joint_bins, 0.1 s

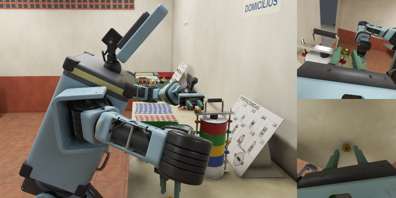R joints 119 50 -116 139 73 -73 44, 317 -199 36, 0 0 -100, 73 -68 0, 46. L joints 89 45 -62 114 131 -34 -53, 458 8 295, 0 -100 -9, -100 0 0, 34. Torso joints 411. Base. Camera 189 -928 580, 7 97 -25, 100 -7 0

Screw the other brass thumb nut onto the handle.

126 127 127 126 126 129 128 107 129 126 126 128 125 130 130 79 128 128 128 128
